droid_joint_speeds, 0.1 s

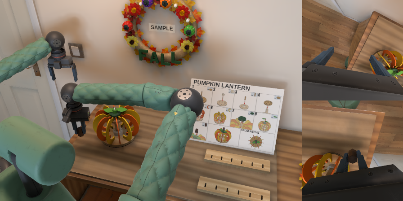R joints 108 -4 -91 105 106 -83 -107, 475 320 143, 0 0 -100, -57 82 0, 25. L joints 118 78 -96 106 101 -109 54, 640 573 265, 0 0 -100, 42 -91 0, 110. Torso joints 515. Camera -173 -580 1022, 66 49 -57, 57 -82 -5

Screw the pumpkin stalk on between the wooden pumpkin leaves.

[0.00, 0.21, 0.15, -0.28, 0.08, -0.28, -1.16, 1.00, 0.00, 0.00, 0.00, 0.00, 0.00, 0.00, 0.00, 0.00, -0.002]
